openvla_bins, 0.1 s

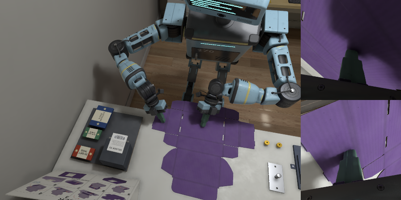R 68 108 1095, 43 75 51, 83 -11 -55, 0. L 276 125 1063, -19 91 37, 91 3 40, 0. Base. Camera 1812, -7 -55 -83

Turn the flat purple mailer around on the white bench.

128 128 128 128 128 128 0 128 128 128 128 128 128 0 128 128 128
